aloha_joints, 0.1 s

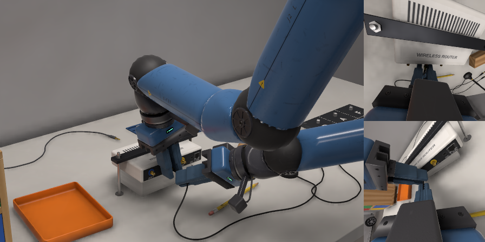R joints -43 3 70 -53 -17 104, 511 115 61, 79 42 -45, 4 -76 -64, 3. L joints -5 18 73 15 -89 7, 547 118 68, 1 -26 -97, 3 -97 26, 14. Torso joints 785. Camera -247 748 611, 71 -58 -39, -63 -78 3
[-0.084, 0.318, 1.267, 0.262, -1.555, 0.118, 0.15, -0.752, 0.053, 1.223, -0.918, -0.301, 1.823, 0.03, 0.785]

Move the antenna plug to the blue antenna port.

[-0.083, 0.317, 1.278, 0.270, -1.565, 0.121, 0.14, -0.755, 0.051, 1.224, -0.936, -0.304, 1.842, 0.00, 0.785]
